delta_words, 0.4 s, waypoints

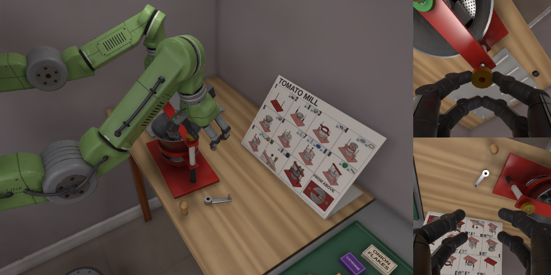R 3 491 578, 22 95 22, -73 1 69, 44, tips 18 -30 147, 18 30 147, -18 30 147, -18 -29 146. L -149 548 897, 4 98 18, -97 0 23, 22, tips 18 19 146, 18 -19 147, -18 -6 142, -18 6 142. Base. Camera 794, 0 65 76, 100 0 0

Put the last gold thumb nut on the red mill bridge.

R right 0 close 1t500499500i500500500m500500500 L down 8 tipaway 0 close 15t500482493i500526489m500510496r500490496 B500500500
